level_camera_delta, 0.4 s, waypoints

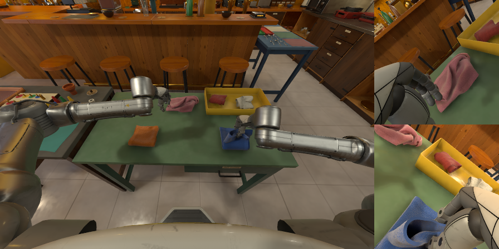R 262 531 380, 0 99 -11, 4 11 99, 0, tips 17 39 135, 26 54 136, 7 57 136, -11 51 132. L -121 467 526, 3 100 9, -26 10 -96, 42, tips 14 -22 134, 25 -80 135, 7 -80 135, -11 -80 131. Base. Head 0 50. Camera 1414, 0 77 64, 100 0 0

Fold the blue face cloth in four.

R501512520470501501499t503522492i496489496m499492497r500500500 L500500500500500500501t500500500 B500500500
